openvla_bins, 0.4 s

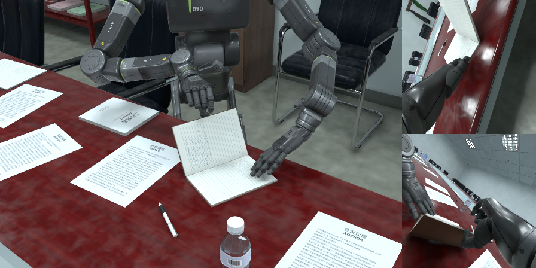R 23 -48 1337, 21 97 -12, 20 -16 -97, 24, tips 16 20 106, 16 75 107, 6 44 74, -10 40 66, -21 39 60. L 248 108 1351, 11 95 30, 96 -18 20, 30, tips 56 -104 74, 27 -144 96, 4 -154 102, -18 -145 98, -39 -121 88. Camera 796, -4 -85 -52

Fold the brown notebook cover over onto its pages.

140 129 101 95 134 120 72 129 128 128 128 128 128 128 128 128 128 128 128 128 128 128 128 129 128 128 128 128 39 128 128 128 129 129 128 128 128 128 128 128 128 128 128 128
